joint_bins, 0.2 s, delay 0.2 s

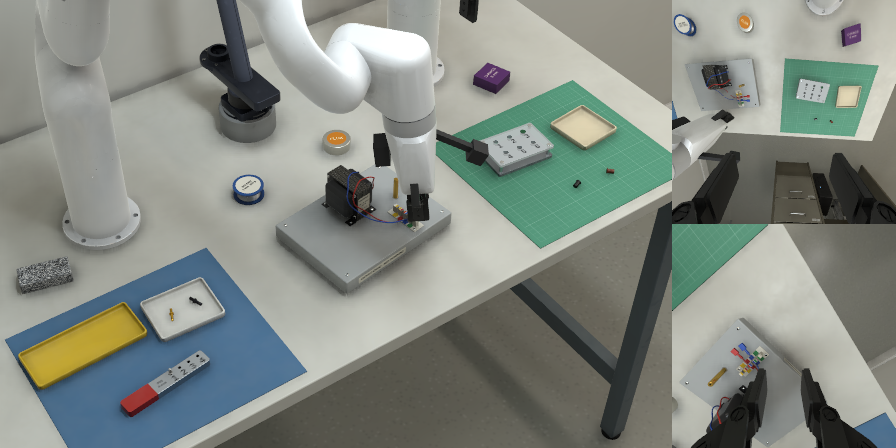R joints 69 12 -27 123 10 40 -14, 432 22 129, 7 9 -99, 77 -64 0, 36. L joints 41 -29 -14 120 -7 88 -151, 366 209 368, 0 0 -100, 0 100 0, 89. Camera 1336 -815 1281, -57 43 -70, 61 79 -1

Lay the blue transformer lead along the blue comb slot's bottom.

126 130 128 123 129 136 131 255 128 128 128 128 128 128 128 255
